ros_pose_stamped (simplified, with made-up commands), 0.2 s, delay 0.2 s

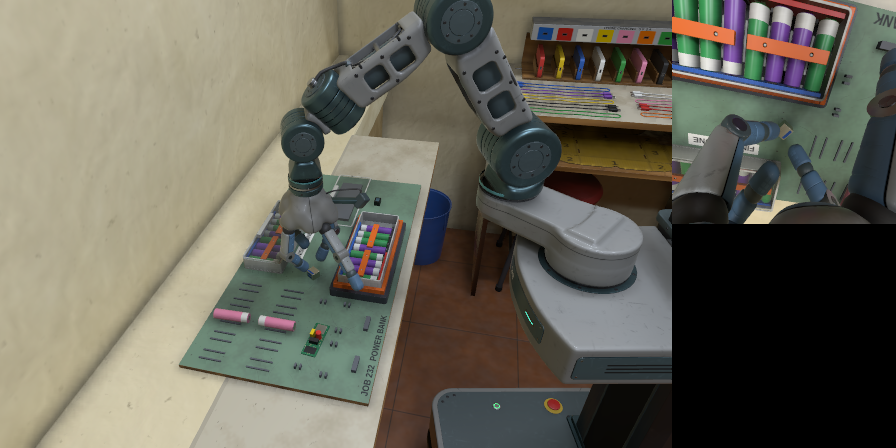R 541 -70 53, 0 0 -100, 74 68 0, 22, tips 0 -20 158, 126 0 136, 0 20 157, -20 0 125. Base. Camera 458 687 686, 4 -81 -59, -100 -2 -3
pose: {position: {x: 0.5408, y: -0.0702, z: 0.0530}, orientation: {x: -0.401, y: -0.916, z: 0.001, w: 0.001}}
gripper: {position: 0.0217}
thumb: {thumb_x: 0.0000, thumb_y: -0.0203, thumb_z: 0.1575}
index: {index_x: 0.1262, index_y: 0.0000, index_z: 0.1356}
middle: {middle_x: 0.0000, middle_y: 0.0204, middle_z: 0.1572}
ring: {ring_x: -0.0203, ring_y: 0.0000, ring_z: 0.1249}
base: {forward: 0.0000, left: 0.0000, turn_left: 0.000}

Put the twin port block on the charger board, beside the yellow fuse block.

pose: {position: {x: 0.5407, y: -0.0702, z: 0.0315}, orientation: {x: -0.403, y: -0.915, z: 0.001, w: 0.002}}
gripper: {position: 0.0218}
thumb: {thumb_x: 0.0000, thumb_y: -0.0202, thumb_z: 0.1575}
index: {index_x: 0.1261, index_y: 0.0000, index_z: 0.1359}
middle: {middle_x: 0.0000, middle_y: 0.0202, middle_z: 0.1572}
ring: {ring_x: -0.0203, ring_y: 0.0000, ring_z: 0.1252}
